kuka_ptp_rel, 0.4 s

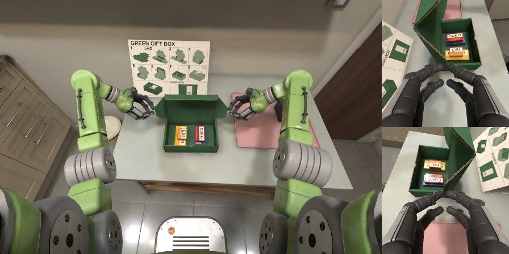R joints 19 3 83 6 85 -122 24, 566 -185 173, 10 67 -74, 99 1 14, 6, tips 18 -13 146, 18 10 147, -18 9 146, -18 -12 146. L joints 18 4 67 31 93 -133 37, 568 182 172, 9 -67 -74, -99 2 -14, 7, tips 18 12 147, 18 -11 146, -18 -10 146, -18 10 147. Torso joints 740. Base. Head 0 57. Camera 103 0 773, 54 0 -84, 0 -100 0

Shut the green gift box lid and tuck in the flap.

R: PTP_REL {A1 -0.62, A2 5.14, A3 -4.12, A4 -1.27, A5 0.67, A6 -1.10, A7 -1.46}
R: GRIP(53.3)
R: SET_thumb({thumb_x 0.0, thumb_y -9.8, thumb_z 0.0})
R: SET_index({index_x 0.0, index_y 11.4, index_z -0.2})
R: SET_middle({middle_x 0.0, middle_y 10.6, middle_z -0.2})
R: SET_ring({ring_x 0.0, ring_y -9.8, ring_z -0.1})
L: PTP_REL {A1 -0.66, A2 5.00, A3 -3.16, A4 -2.64, A5 0.45, A6 -0.66, A7 -2.04}
L: GRIP(52.7)
L: SET_thumb({thumb_x 0.0, thumb_y 10.9, thumb_z -0.6})
L: SET_index({index_x 0.0, index_y -9.4, index_z 0.0})
L: SET_middle({middle_x 0.0, middle_y -12.1, middle_z -0.8})
L: SET_ring({ring_x 0.0, ring_y 10.5, ring_z -0.9})
